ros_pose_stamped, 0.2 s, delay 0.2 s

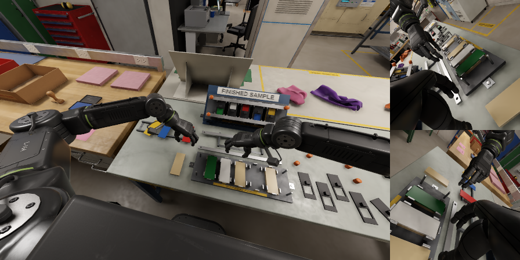R 405 -86 960, 0 -1 -100, 24 97 -1, 49, tips 12 8 105, 20 70 105, 5 70 105, -8 33 55, -18 33 50. L 415 123 954, 1 0 -100, 0 100 0, 50, tips 12 -8 105, 20 -71 106, 5 -71 105, -8 -34 55, -18 -32 50. Base. Camera 127 16 1425, 60 14 -79, 22 -97 0
right_pose: {position: {x: 0.4054, y: -0.0859, z: 0.9604}, orientation: {x: 0.122, y: 0.993, z: -0.004, w: 0.001}}
right_gripper: {position: 0.0494}
right_thumb: {thumb_x: 0.0123, thumb_y: 0.0082, thumb_z: 0.1046}
right_index: {index_x: 0.0202, index_y: 0.0702, index_z: 0.1052}
right_middle: {middle_x: 0.0054, middle_y: 0.0703, middle_z: 0.1052}
right_ring: {ring_x: -0.0079, ring_y: 0.0334, ring_z: 0.0550}
right_little: {little_x: -0.0181, little_y: 0.0330, little_z: 0.0497}
left_pose: {position: {x: 0.4154, y: 0.1228, z: 0.9543}, orientation: {x: -0.001, y: 1.000, z: -0.002, w: 0.003}}
left_gripper: {position: 0.0502}
left_thumb: {thumb_x: 0.0121, thumb_y: -0.0079, thumb_z: 0.1047}
left_index: {index_x: 0.0195, index_y: -0.0707, index_z: 0.1057}
left_middle: {middle_x: 0.0054, middle_y: -0.0706, middle_z: 0.1054}
left_ring: {ring_x: -0.0084, ring_y: -0.0340, ring_z: 0.0552}
left_little: {little_x: -0.0181, little_y: -0.0325, little_z: 0.0499}
base: {forward: 0.0000, left: 0.0000, turn_left: 0.000}

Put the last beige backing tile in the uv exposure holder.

right_pose: {position: {x: 0.3649, y: 0.0619, z: 0.9478}, orientation: {x: 0.041, y: 0.999, z: 0.001, w: 0.001}}
right_gripper: {position: 0.0493}
right_thumb: {thumb_x: 0.0124, thumb_y: 0.0074, thumb_z: 0.1045}
right_index: {index_x: 0.0201, index_y: 0.0698, index_z: 0.1051}
right_middle: {middle_x: 0.0053, middle_y: 0.0699, middle_z: 0.1052}
right_ring: {ring_x: -0.0079, ring_y: 0.0334, ring_z: 0.0551}
right_little: {little_x: -0.0180, little_y: 0.0330, little_z: 0.0498}
left_pose: {position: {x: 0.4717, y: 0.2525, z: 0.9527}, orientation: {x: -0.006, y: 1.000, z: 0.001, w: 0.001}}
left_gripper: {position: 0.0503}
left_thumb: {thumb_x: 0.0122, thumb_y: -0.0077, thumb_z: 0.1047}
left_index: {index_x: 0.0195, index_y: -0.0714, index_z: 0.1057}
left_middle: {middle_x: 0.0054, middle_y: -0.0705, middle_z: 0.1054}
left_ring: {ring_x: -0.0084, ring_y: -0.0340, ring_z: 0.0554}
left_little: {little_x: -0.0179, little_y: -0.0325, little_z: 0.0500}
base: {forward: 0.0000, left: 0.0001, turn_left: 0.000}
